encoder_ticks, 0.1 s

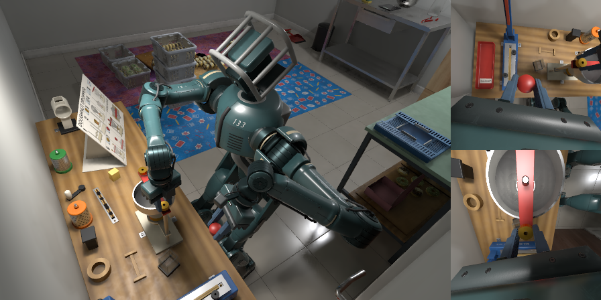R joints 108 -11 -96 63 -70 90 150, 442 129 1035, 0 0 -100, -98 -22 0, 28. L joints 140 87 -109 131 -84 87 35, 375 322 1106, 48 -10 -87, -19 -98 1, 32. Torso joints 372. Base. Camera 630 653 1790, -45 -58 -68, -83 55 8
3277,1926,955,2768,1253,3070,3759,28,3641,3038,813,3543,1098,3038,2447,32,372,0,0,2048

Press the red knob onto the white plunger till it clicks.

3276,1922,955,2762,1255,3076,3752,42,3641,3038,813,3543,1098,3038,2448,0,372,0,0,2048
